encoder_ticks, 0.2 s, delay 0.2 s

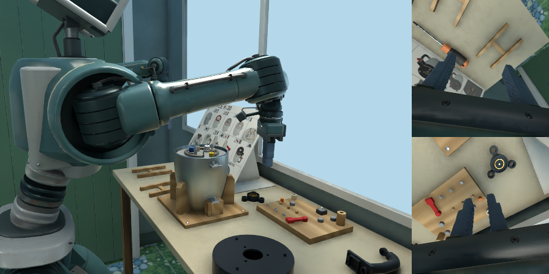R joints 102 10 -109 65 -71 80 -108, 550 -42 923, -1 1 -100, 36 93 0, 22. L joints 120 78 -106 124 -78 98 -105, 346 333 986, 0 0 -100, -50 87 0, 72. Torso joints 341. Base. Camera -63 -829 1207, 45 87 -21, 89 -46 1
3211,2162,810,2790,1238,2963,824,22,3408,2941,841,3456,1159,3160,853,72,341,0,0,2048

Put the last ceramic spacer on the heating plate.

3084,2055,813,2442,1212,2959,483,22,3408,2941,841,3455,1159,3160,853,72,341,0,0,2048
